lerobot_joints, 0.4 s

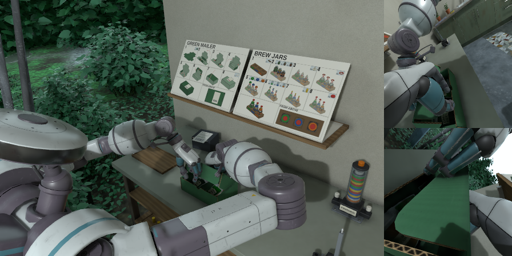R joints 122 31 -104 88 86 -31 -33, 873 18 65, 46 -5 -89, 10 99 0, 12, tips 21 35 154, 23 80 154, 9 54 93. L joints 93 42 -58 101 90 -72 -34, 722 77 107, 4 -1 -100, -11 99 -1, 12, tips 22 -35 153, 23 -80 155, 8 -54 93. Torso joints 381. Camera -79 -652 918, 67 58 -46, 63 -77 -7
{"right_j1.pos": 121.8, "right_j2.pos": 30.7, "right_j3.pos": -104.5, "right_j4.pos": 87.5, "right_j5.pos": 85.5, "right_j6.pos": -31.1, "right_j7.pos": -33.3, "right_grip.pos": 10, "right_thumb_x.pos": 21.4, "right_thumb_y.pos": 34.9, "right_thumb_z.pos": 153.5, "right_index_x.pos": 23.3, "right_index_y.pos": 79.7, "right_index_z.pos": 154.1, "right_middle_x.pos": 8.6, "right_middle_y.pos": 54.1, "right_middle_z.pos": 92.8, "left_j1.pos": 93.1, "left_j2.pos": 41.7, "left_j3.pos": -58.1, "left_j4.pos": 100.9, "left_j5.pos": 90.1, "left_j6.pos": -72.4, "left_j7.pos": -34.0, "left_grip.pos": 10, "left_thumb_x.pos": 21.8, "left_thumb_y.pos": -34.8, "left_thumb_z.pos": 153.4, "left_index_x.pos": 23.0, "left_index_y.pos": -80.5, "left_index_z.pos": 155.2, "left_middle_x.pos": 8.4, "left_middle_y.pos": -54.3, "left_middle_z.pos": 93.3, "t1.pos": 381.5}

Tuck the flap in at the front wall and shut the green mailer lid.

{"right_j1.pos": 121.8, "right_j2.pos": 30.8, "right_j3.pos": -104.6, "right_j4.pos": 87.7, "right_j5.pos": 85.2, "right_j6.pos": -30.9, "right_j7.pos": -33.1, "right_grip.pos": 10, "right_thumb_x.pos": 23.4, "right_thumb_y.pos": 35.6, "right_thumb_z.pos": 153.5, "right_index_x.pos": 23.3, "right_index_y.pos": 80.7, "right_index_z.pos": 154.6, "right_middle_x.pos": 8.5, "right_middle_y.pos": 54.2, "right_middle_z.pos": 92.7, "left_j1.pos": 93.0, "left_j2.pos": 42.3, "left_j3.pos": -58.8, "left_j4.pos": 102.8, "left_j5.pos": 87.1, "left_j6.pos": -71.0, "left_j7.pos": -26.2, "left_grip.pos": 3, "left_thumb_x.pos": 21.4, "left_thumb_y.pos": -41.0, "left_thumb_z.pos": 153.4, "left_index_x.pos": 24.0, "left_index_y.pos": -72.8, "left_index_z.pos": 155.2, "left_middle_x.pos": 8.7, "left_middle_y.pos": -54.6, "left_middle_z.pos": 93.2, "t1.pos": 381.2}
